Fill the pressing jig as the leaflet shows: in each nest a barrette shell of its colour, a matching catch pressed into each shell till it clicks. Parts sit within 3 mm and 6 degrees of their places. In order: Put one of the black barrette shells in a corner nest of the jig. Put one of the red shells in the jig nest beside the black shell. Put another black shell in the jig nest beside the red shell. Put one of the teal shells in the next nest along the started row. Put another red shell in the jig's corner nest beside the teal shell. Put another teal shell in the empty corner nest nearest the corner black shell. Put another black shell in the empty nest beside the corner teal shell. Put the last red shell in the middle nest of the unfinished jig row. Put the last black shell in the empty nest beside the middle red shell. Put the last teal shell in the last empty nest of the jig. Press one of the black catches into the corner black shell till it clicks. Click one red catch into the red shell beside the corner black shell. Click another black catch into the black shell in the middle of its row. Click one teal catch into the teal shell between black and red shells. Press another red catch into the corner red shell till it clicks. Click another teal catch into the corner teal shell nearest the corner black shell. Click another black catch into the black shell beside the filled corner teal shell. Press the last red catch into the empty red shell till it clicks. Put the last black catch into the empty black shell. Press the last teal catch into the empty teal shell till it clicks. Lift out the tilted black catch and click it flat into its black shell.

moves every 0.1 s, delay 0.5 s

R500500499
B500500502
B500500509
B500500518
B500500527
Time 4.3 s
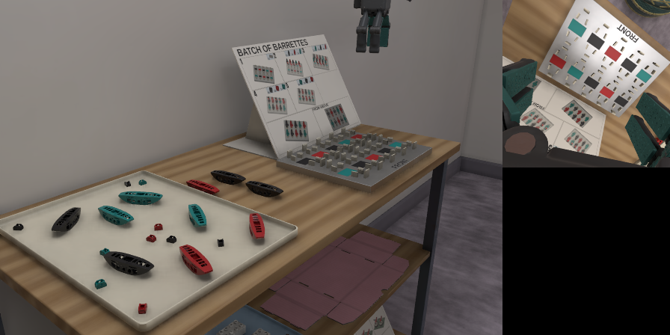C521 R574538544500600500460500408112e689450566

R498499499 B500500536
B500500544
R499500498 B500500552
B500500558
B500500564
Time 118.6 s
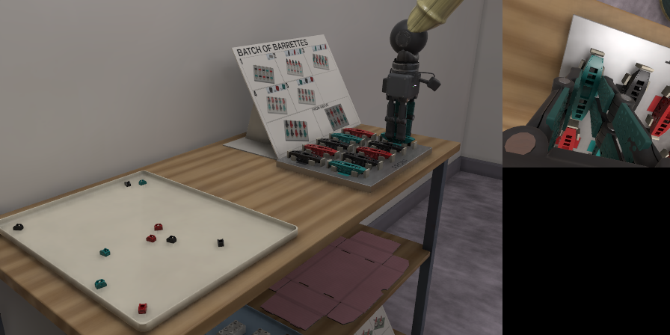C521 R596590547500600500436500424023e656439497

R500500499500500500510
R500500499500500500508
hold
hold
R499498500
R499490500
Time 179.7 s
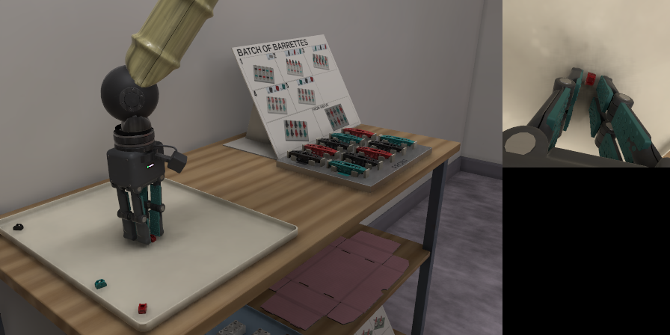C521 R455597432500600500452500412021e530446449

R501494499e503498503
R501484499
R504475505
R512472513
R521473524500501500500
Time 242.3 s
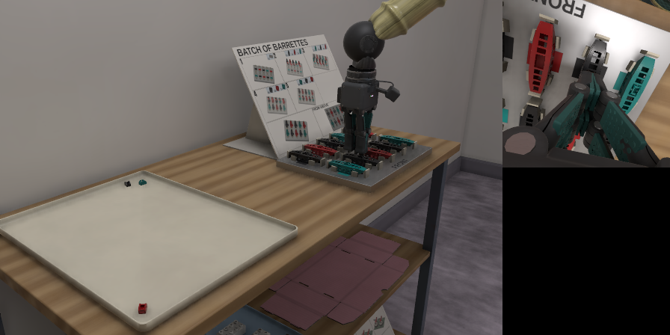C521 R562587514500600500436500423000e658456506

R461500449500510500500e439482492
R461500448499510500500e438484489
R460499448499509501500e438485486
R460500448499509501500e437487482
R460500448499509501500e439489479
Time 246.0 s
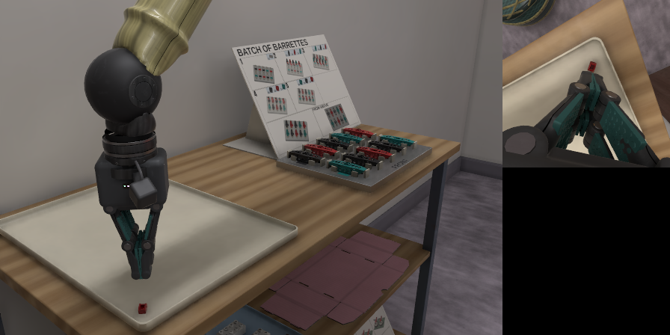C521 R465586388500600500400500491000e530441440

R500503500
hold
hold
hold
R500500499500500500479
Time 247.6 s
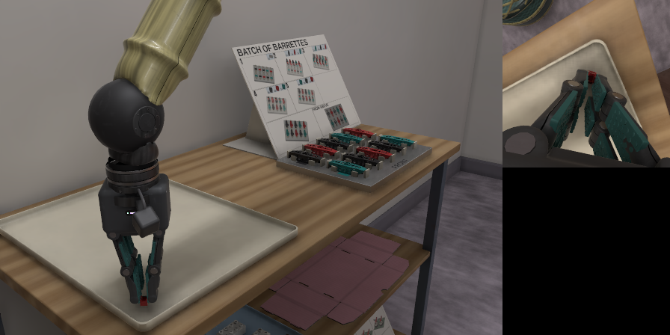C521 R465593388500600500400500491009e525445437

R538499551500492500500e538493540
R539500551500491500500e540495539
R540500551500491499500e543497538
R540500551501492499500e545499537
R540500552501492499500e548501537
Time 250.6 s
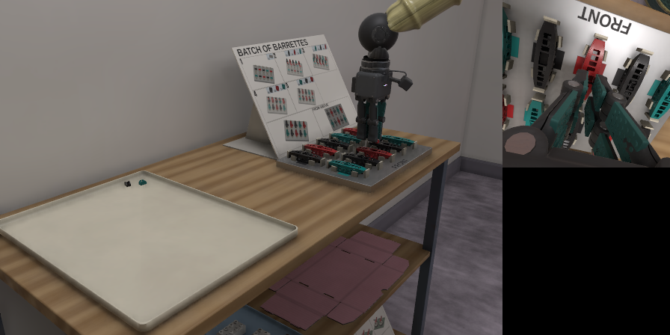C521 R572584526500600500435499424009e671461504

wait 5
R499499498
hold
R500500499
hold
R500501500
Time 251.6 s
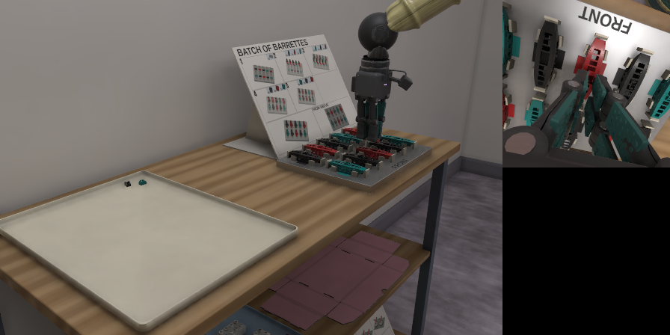C521 R572584526500600500435500424009e671460504

R499505500500499500500
R499510501e497507504
R500511500e497507504
R500508500e498505503
R500505499e498503502
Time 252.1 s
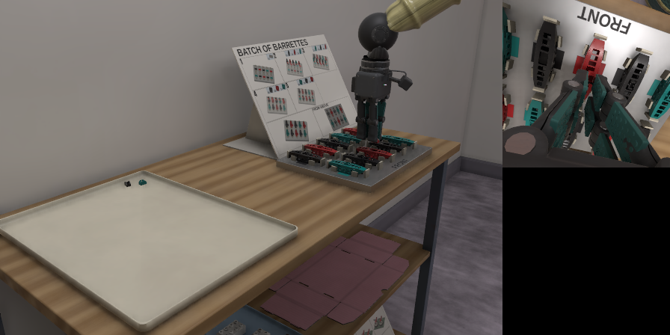C521 R572584526500600500435500424009e671460504

R499503499e499502501
R499503499e499502501
R500503500e499502501
R500502500e499501501
Re498501501
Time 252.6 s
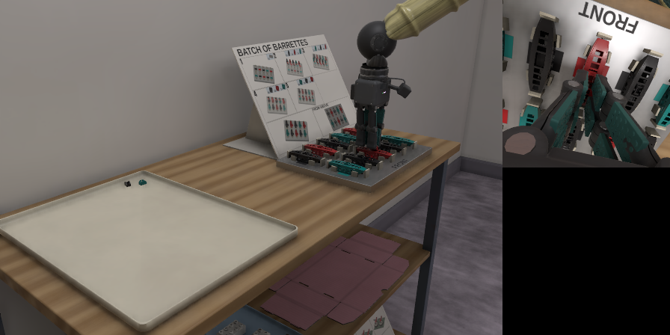C521 R572589527500600500436500423009e669463506

hold
hold
R500500499500500500510
R500500499501500500506
hold
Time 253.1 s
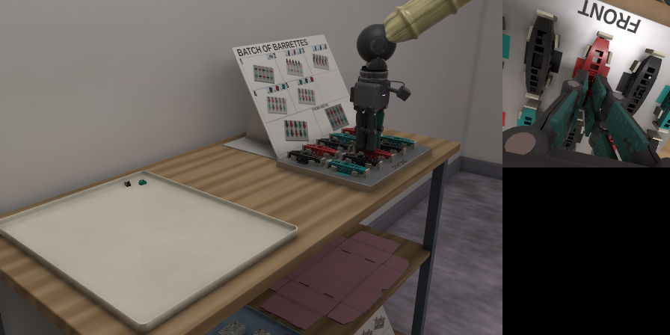C521 R572590527500600500436500423009e669463506

R500501499500500500500
R500500500
R500497500
R500494499
hold
hold
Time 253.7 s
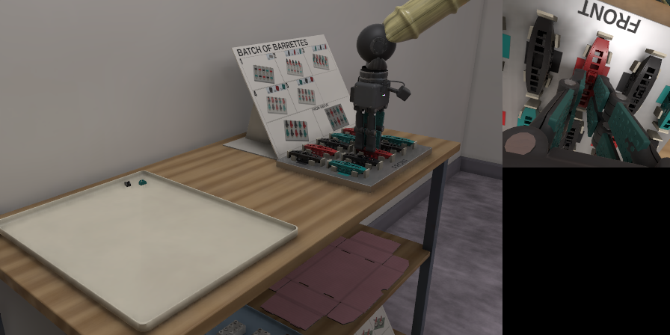C521 R572590526500600500436500423014e668463506

hold
R500499500500500500485
hold
hold
hold
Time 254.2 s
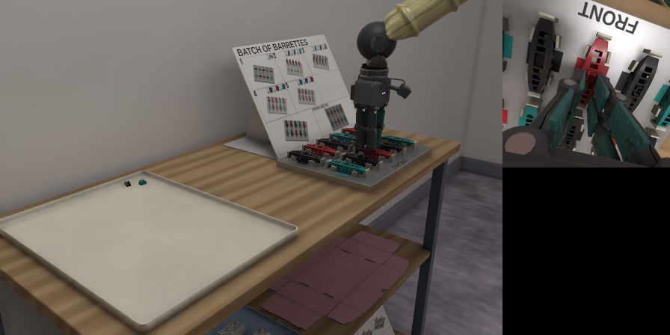C521 R572589526500600500436500423015e669462506

R499500500
R499502500
R499505499e500505502
R500510499
R500515499
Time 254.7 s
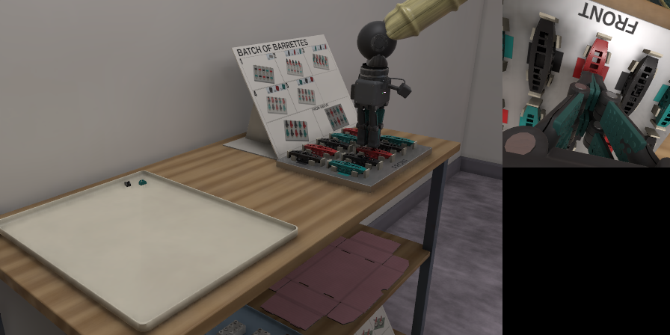C521 R572589526500600500436500423000e669462505

R500516500
hold
hold
R501507500
R501499500e509502498
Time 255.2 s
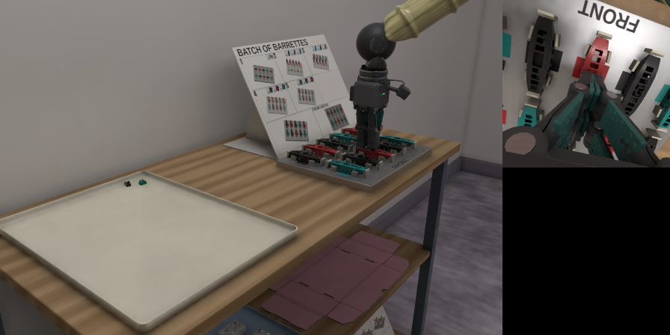C521 R572590527500600500436500423000e668463506

R501491500e510499496
R499484498500499501500e507494495
R490482493500492500500e498493498
R480485487501484499500e488494502
R468489481501474499500e475494506
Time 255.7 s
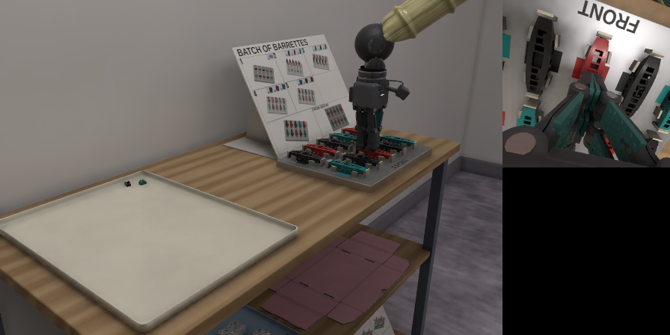C521 R572590527501600499436500423000e667463506

R458492477500466500500e464494509
R450496475499462500500e453493510
R445499474500461500500e445493509
R443500474500462500500e444495507
R442499474500462501500
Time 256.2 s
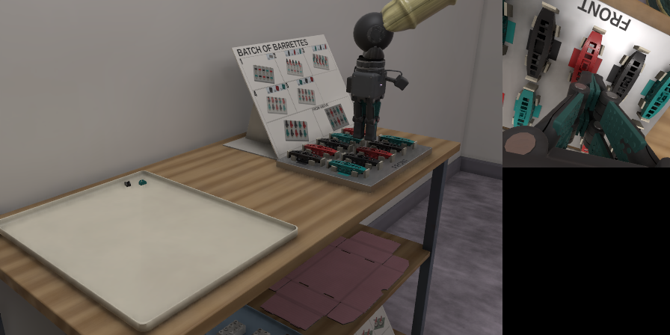C521 R568584524500600500446500416000e667461505

R441499476499462501500
R441500479499462501500e444503501
R441500480500462501500e446507500
R440500481500461501500e447510499
R440499482500462501500e448511497
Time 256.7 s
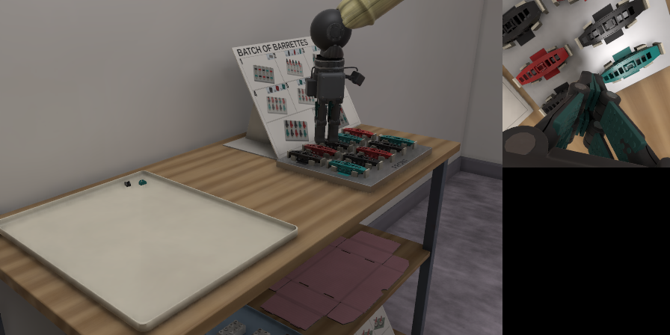C521 R541582511501600501511500401000e641457510

R439499483500461501500e448513495
R439500485500462501500e450514493
R439500487500462501500e450516491
R439499488500462501500e452518490
R439499489500461501500e452521489
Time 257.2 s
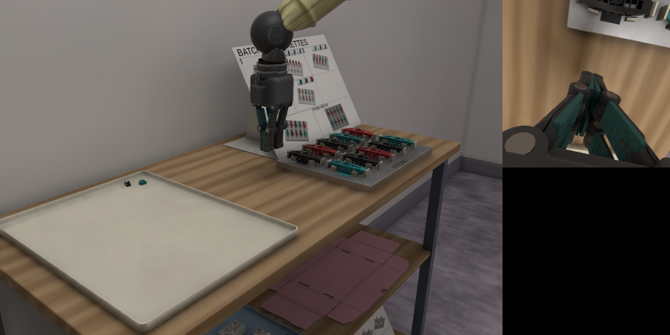C521 R510582500501600500573499432000e609458509

R438500490501461501500e452522486
R438500491501462501500e453524484
R442504492500462501500e457527484
R450507494500464501500e461526484
R461509497501474501500e469522486
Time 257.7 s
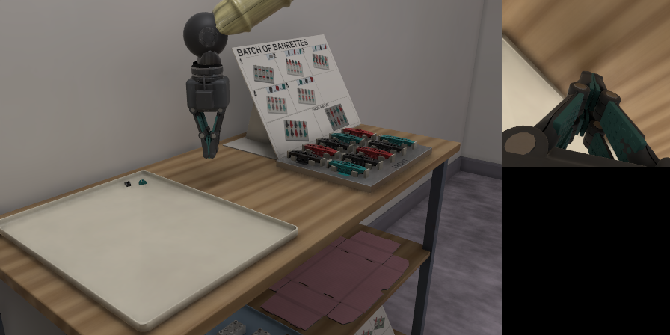C521 R477581491501600500600499497000e581466505

R473508498501486501500
R486504500
R496501501
R500499501
hold
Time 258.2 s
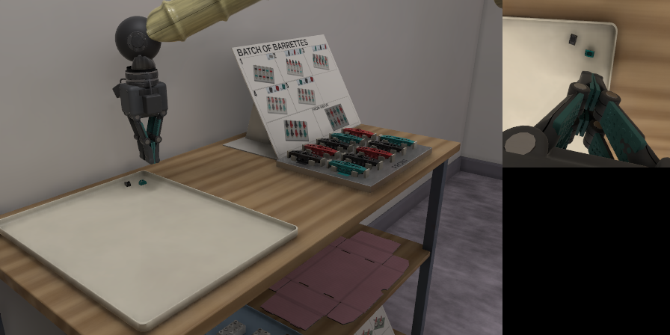C521 R446583487501600499578500563000e556480497

hold
hold
R500499501
R501500502
hold
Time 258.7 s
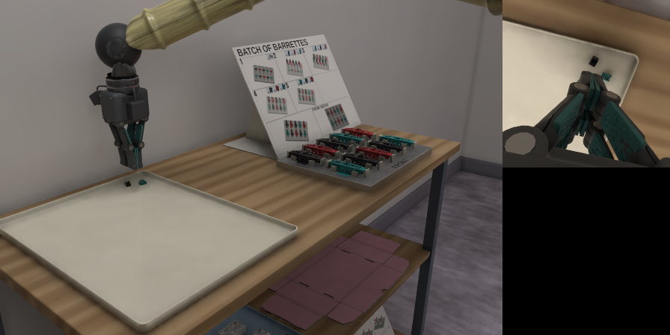C521 R439586486500600500569500572000e550484494

hold
hold
hold
R499499499
hold
hold
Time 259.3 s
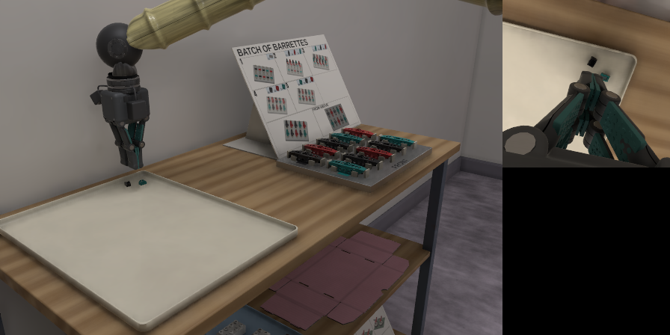C521 R439586487500600500570500572000e551484494

hold
R496507504500509500500
R492515507500517500500
R493523505500513500500
R497526502
R500519500
R500509500
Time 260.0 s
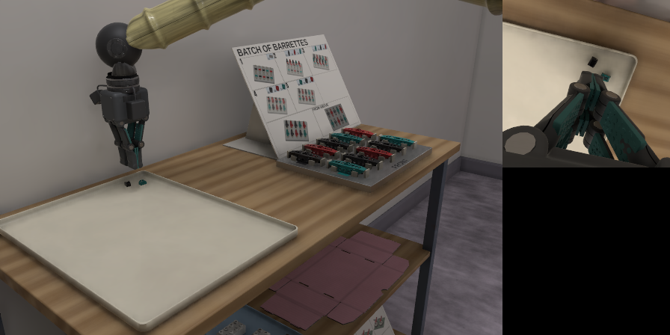C521 R439586486500600500570500572000e551484494

Re502504502
R500500499
R500500498
R500500497
R500500496
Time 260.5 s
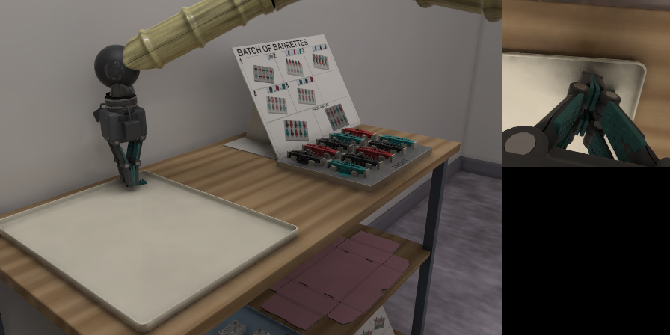C521 R436596489500600500581500559000e546490492

R499500496
R499500495
R499499495
R500498497
R500495499
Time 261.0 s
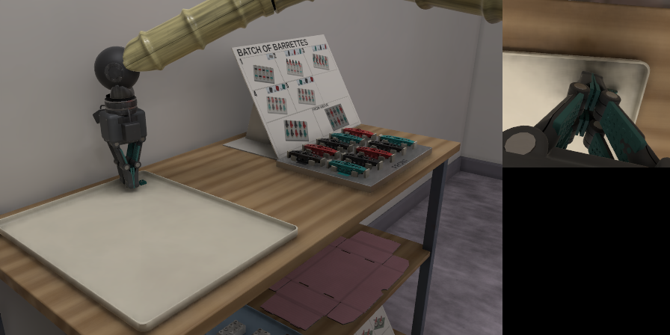C521 R436597488500600500580500559000e546490492

R500490499
R500486499500501500500
R501483498500502500500
R502481497500503500500
R503483496500503500500
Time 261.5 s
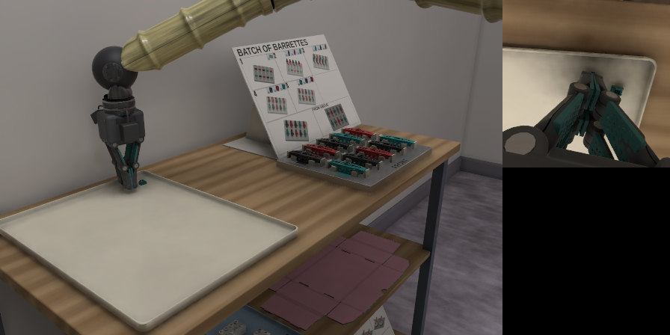C521 R436596486500600500580500559000e546490491

R502488496500503500500e503494501
R501493498500502500500
hold
hold
hold
